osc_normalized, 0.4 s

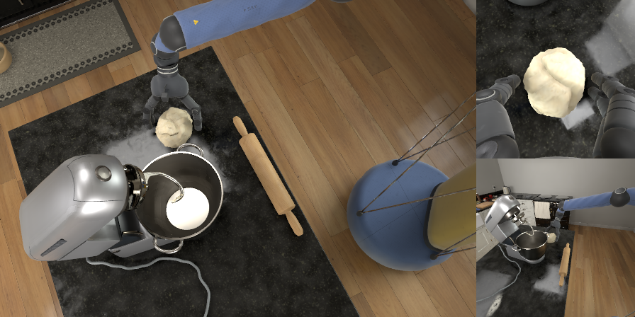R 995 230 33, -12 48 -87, 97 24 -1, 133, tips 0 -79 177, 15 77 178, -15 77 178. Camera 583 663 1186, 14 -31 -94, -94 -33 -4

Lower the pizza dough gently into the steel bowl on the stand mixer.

[-0.008, -0.014, 0.004, 0.000, 0.000, -0.001, -0.75, 0.000, 0.000, 0.000, 0.000, 0.000, 0.000, 0.000, 0.000, 0.000]
